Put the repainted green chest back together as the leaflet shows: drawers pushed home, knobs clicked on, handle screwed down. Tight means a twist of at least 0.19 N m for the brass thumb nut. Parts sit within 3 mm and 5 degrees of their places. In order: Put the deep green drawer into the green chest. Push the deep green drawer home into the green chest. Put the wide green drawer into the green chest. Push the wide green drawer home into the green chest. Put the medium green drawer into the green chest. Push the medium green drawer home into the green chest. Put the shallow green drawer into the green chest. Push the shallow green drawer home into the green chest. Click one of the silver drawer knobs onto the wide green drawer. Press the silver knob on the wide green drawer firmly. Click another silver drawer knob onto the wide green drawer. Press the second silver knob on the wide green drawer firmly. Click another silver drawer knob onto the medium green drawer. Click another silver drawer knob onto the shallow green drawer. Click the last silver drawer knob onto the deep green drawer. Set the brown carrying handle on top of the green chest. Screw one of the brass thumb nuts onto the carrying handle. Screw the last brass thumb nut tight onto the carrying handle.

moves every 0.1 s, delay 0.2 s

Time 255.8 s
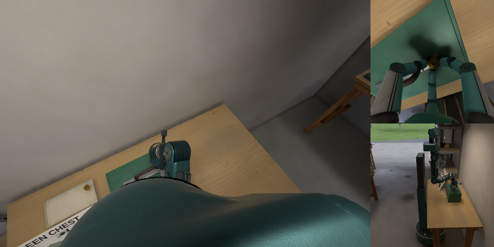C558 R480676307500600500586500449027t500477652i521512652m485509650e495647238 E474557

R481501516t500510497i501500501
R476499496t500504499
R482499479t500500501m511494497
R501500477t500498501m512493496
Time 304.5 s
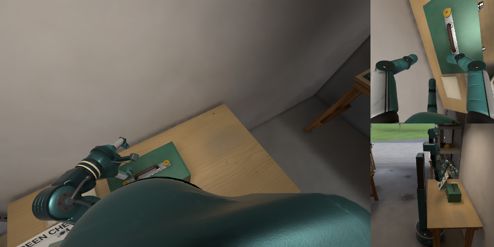C558 R444639300506590543466542416071t500456652i538522653m463522652e475645248 E474557

hold
hold
hold
hold
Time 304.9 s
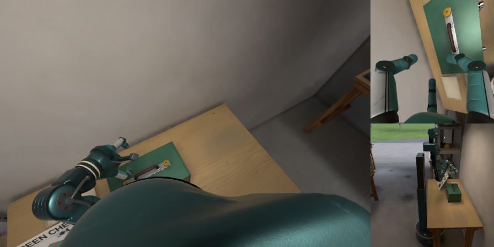C558 R444639300506590543466542416071t500456652i538522653m463522652e475645248 E474557

hold
hold
hold
hold
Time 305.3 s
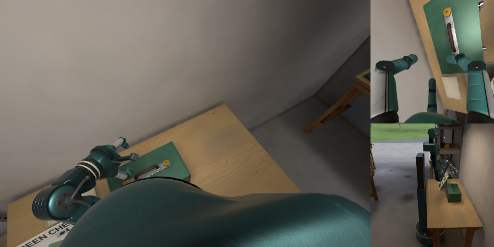C558 R444639300506590543466542416071t500456652i538522653m463522652e475645248 E474557

done
